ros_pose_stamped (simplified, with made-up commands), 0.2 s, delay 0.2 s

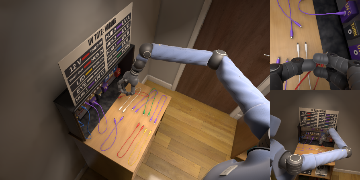R 862 -151 135, 9 40 -91, 99 9 13, 0, tips 0 -9 158, 15 5 159, -15 8 159. Base. Camera 311 341 1132, 41 -45 -79, -68 -73 7
pose: {position: {x: 0.8616, y: -0.1510, z: 0.1353}, orientation: {x: -0.650, y: -0.730, z: -0.183, w: 0.104}}
gripper: {position: 0.0000}
thumb: {thumb_x: 0.0000, thumb_y: -0.0092, thumb_z: 0.1580}
index: {index_x: 0.0152, index_y: 0.0051, index_z: 0.1586}
middle: {middle_x: -0.0152, middle_y: 0.0076, middle_z: 0.1595}
base: {forward: 0.0000, left: 0.0000, turn_left: 0.000}

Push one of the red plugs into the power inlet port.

pose: {position: {x: 0.8392, y: -0.1315, z: 0.2428}, orientation: {x: -0.624, y: -0.739, z: -0.217, w: 0.134}}
thumb: {thumb_x: 0.0000, thumb_y: -0.0069, thumb_z: 0.1565}
index: {index_x: 0.0152, index_y: 0.0044, index_z: 0.1581}
middle: {middle_x: -0.0152, middle_y: 0.0055, middle_z: 0.1581}
base: {forward: 0.0002, left: 0.0000, turn_left: 0.000}
